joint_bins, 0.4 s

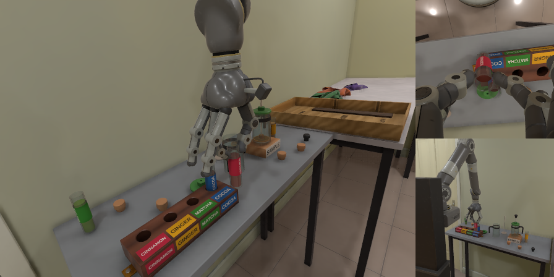R joints 24 32 13 127 -26 27 -71, 469 -90 179, 0 -1 -100, 36 93 -1, 24, tips 0 -26 175, 30 97 176, 0 21 178, -30 95 176. Torso joints 931. Base. Camera 250 297 382, 56 -75 -36, -82 -56 -10

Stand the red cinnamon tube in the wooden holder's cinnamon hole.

87 135 129 111 129 141 160 15 128 128 128 128 128 128 128 128 128 128 128 128 128 128 128 128
